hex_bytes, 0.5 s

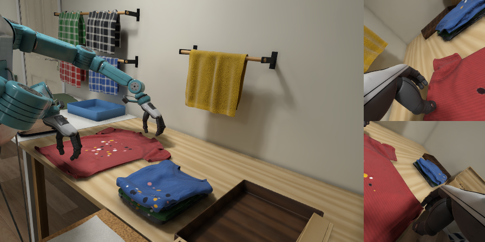R -362 386 800, 0 100 0, 91 0 -41, 44, tips 15 17 124, 21 76 126, 4 76 125. L -107 393 1112, -1 100 0, -91 0 41, 44, tips 15 -18 124, 21 -76 125, 4 -76 125. Base. Camera 462, 2 28 96, 100 -8 0

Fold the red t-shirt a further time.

8847869A98037F48D08AE8008008008008008008008008007617C69528077FB8E38B9800800800800800800800800800800800800
